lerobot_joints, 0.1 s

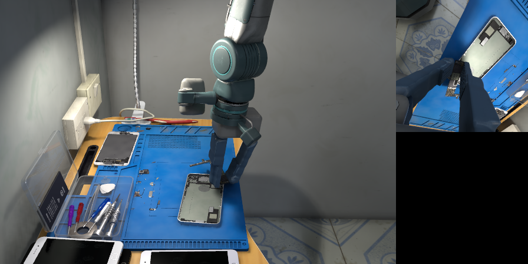R joints -73 63 105 35 6 23, 165 501 32, -3 12 -99, -27 96 12, 18. Torso joints 88. Camera -560 527 527, 88 2 -47, 2 -100 1
{"j1.pos": -73.3, "j2.pos": 63.4, "j3.pos": 105.5, "j4.pos": 35.2, "j5.pos": 6.2, "j6.pos": 22.5, "grip.pos": 20, "t1.pos": 88.2}

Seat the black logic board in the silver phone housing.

{"j1.pos": -77.0, "j2.pos": 63.7, "j3.pos": 104.2, "j4.pos": 17.0, "j5.pos": 6.1, "j6.pos": 56.3, "grip.pos": 13, "t1.pos": 88.2}
